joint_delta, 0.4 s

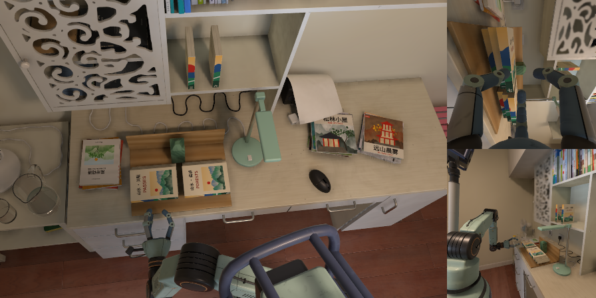R joints -58 65 98 71 -93 17, 440 352 116, 97 -26 0, -13 -50 85, 46, tips 0 -31 147, 27 16 146, -27 16 147. Torso joints 254. Base. Camera 33 375 1457, 38 -23 -90, -37 -92 8

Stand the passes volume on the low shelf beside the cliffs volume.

R520517479482508363499t500500500i500500501m500500500 B500500500
